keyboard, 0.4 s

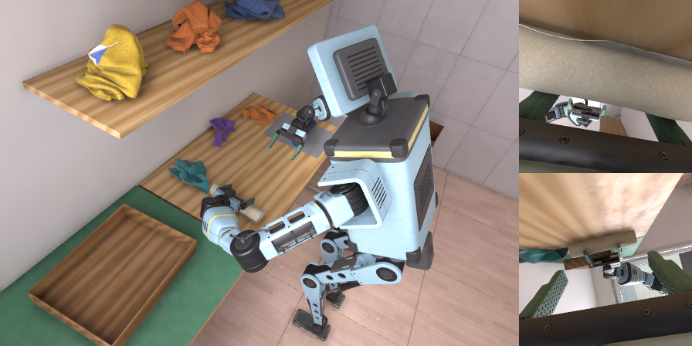R 205 1022 1200, -48 50 -72, 83 0 -56, 108. L 34 1096 998, 53 38 76, -82 0 57, 109. Base. Camera 1149, 7 69 72, 99 -10 0

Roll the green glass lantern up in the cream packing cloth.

L> a14 r5 s21
